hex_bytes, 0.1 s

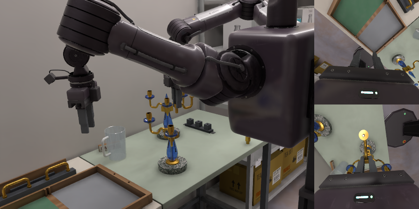R 56 380 1180, 0 100 0, 53 0 -85, 12. L -216 327 857, 1 100 0, 16 0 99, 35. Base. Camera 638, -2 30 95, 100 6 0

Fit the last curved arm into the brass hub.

7E48118B080480B822FA7800800800800800800ADA800800800
